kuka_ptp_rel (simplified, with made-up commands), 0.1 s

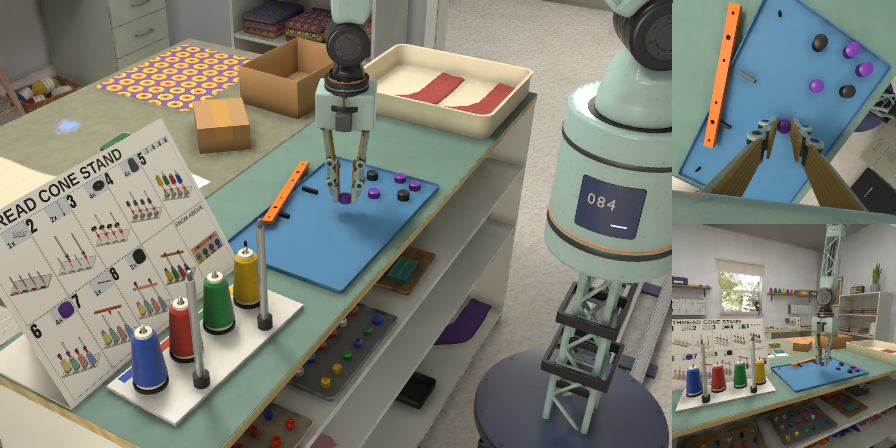R joints 62 46 129 -4 5 -82, 299 -517 65, -1 0 -100, -40 92 0, 26. Torso joints 277. Base. Camera 1592 202 931, -73 -42 -54, -50 87 1

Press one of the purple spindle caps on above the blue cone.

PTP_REL {A1 -1.46, A2 -0.18, A3 -1.83, A4 1.75, A5 2.06, A6 -2.61}
GRIP(16.5)
